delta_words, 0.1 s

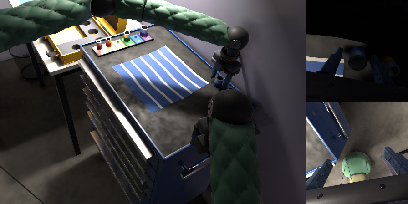R 192 589 325, 0 100 0, 35 0 -94, 110. L 340 701 757, 0 100 0, 55 0 -83, 59. Base. Camera 1688, 7 75 66, 100 -9 0

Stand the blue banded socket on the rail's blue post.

R right 0 L right 1 down 1 tipaway 0 close 36
